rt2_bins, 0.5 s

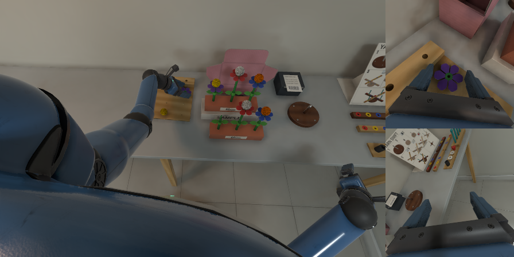R 454 -431 962, 71 -41 -57, -65 -70 -30, 94. L 695 325 836, 52 -49 -70, -68 -73 1, 77. Base. Camera 92 26 1604, 45 19 -87, 39 -92 0

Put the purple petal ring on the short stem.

0 128 128 128 128 128 128 0 129 128 122 128 128 128 77 128 128 128
